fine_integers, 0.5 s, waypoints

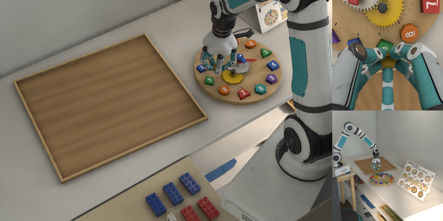R 473 -210 104, 0 1 -100, -4 100 1, 21, tips 0 -17 146, 17 -6 146, 12 15 146, -11 15 146, -17 -5 146. Base. Camera -101 772 1316, 38 -48 -79, -77 -64 2
47328,-20990,10414,-591,31391,108,2069,0,-1678,14563,1698,-579,14580,1162,1540,14565,-1094,1550,14585,-1660,-495,14584,0,0,0

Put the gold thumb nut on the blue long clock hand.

45329,-31060,10945,-10162,29716,23,609,0,-560,13940,98,21,13580,62,240,13565,-105,66,13600,-60,-95,13584,5,4,1
